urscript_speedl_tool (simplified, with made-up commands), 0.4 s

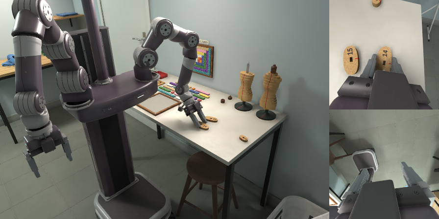R -391 509 584, 0 100 0, -74 0 -67, 94. L 161 733 1121, 44 74 -51, -76 1 -64, 43. Base. Camera 1514, -3 49 87, 100 6 0

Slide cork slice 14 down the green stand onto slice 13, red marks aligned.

right: speedl(in_tool([0.000, 0.000, 0.000, 0.00, 0.00, 0.00]), a=5)
right: rq_move(0)
left: speedl(in_tool([0.133, -0.052, -0.129, 0.03, 0.13, -0.07]), a=5)
left: rq_move(165)
set_base([0.000, 0.000, 0.000])
